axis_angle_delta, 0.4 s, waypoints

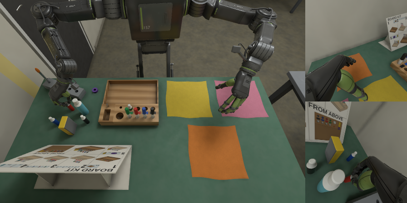R 434 -494 77, 1 -4 -100, 59 -81 4, 6, tips 15 35 124, 23 54 125, 6 57 125, -10 40 62, -21 39 56. L 522 256 203, -5 -46 -89, -99 11 0, 96, tips 15 12 123, 21 -106 124, 4 -106 125, -13 -107 122, -28 -104 102. Base. Camera 858 -33 760, -51 0 -86, 4 100 -2

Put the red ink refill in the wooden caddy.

right position: 0.0 0.0 0.6; gripper: 0.0; thumb: 0.0 0.6 -0.2; index: 0.0 -0.2 -0.1; middle: 0.0 -0.4 -0.1; ring: 0.0 0.0 -0.4; little: 0.0 0.1 -0.3
left position: 0.0 0.0 0.0
base: 0.0 0.0 0.0
